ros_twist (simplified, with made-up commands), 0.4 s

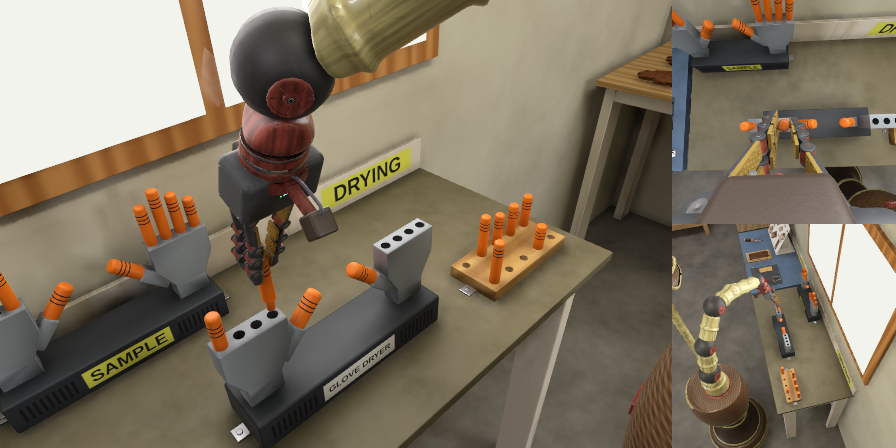R 574 412 286, 40 -2 -92, -7 -100 0, 18. Base. Camera 162 642 651, 62 -53 -57, -69 -72 -8

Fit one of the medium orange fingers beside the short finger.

twist: {linear: {x: -0.002, y: -0.003, z: -0.020}, angular: {x: 0.01, y: -0.02, z: 0.00}}
gripper: {position: 0.010}
cmd_vel: {linear: {x: 0.000, y: 0.000}, angular: {z: 0.000}}
